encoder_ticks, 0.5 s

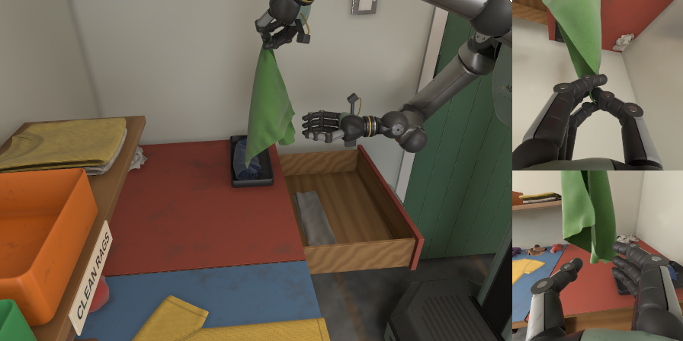R joints 24 27 -61 120 70 -40 87, 625 -137 1030, 100 -7 -4, -7 -100 -2, 45, tips 0 -32 145, 23 30 147, 0 30 147, -23 30 147. L joints 113 -14 -29 3 -75 -27 -60, 745 -127 1290, 43 -57 -70, 90 37 24, 0, tips 0 -1 141, 23 4 142, 0 -14 149, -23 4 143. Torso joints 716. Base. Camera 839 796 1511, -5 -84 -54, -100 8 -3
2316,2350,1353,3418,2842,1598,3041,45,0,-32,145,23,30,147,0,30,147,-23,30,147,3339,1891,1713,2087,1190,1737,1369,0,0,-1,141,23,4,142,0,-14,149,-23,4,143,716,0,0,2048

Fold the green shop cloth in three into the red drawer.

2306,2330,1354,3402,2839,1616,3026,45,0,-31,145,23,31,147,0,31,147,-23,30,147,3336,1893,1731,2090,1192,1720,1364,0,0,-10,136,23,4,142,0,4,142,-23,3,143,715,0,0,2048
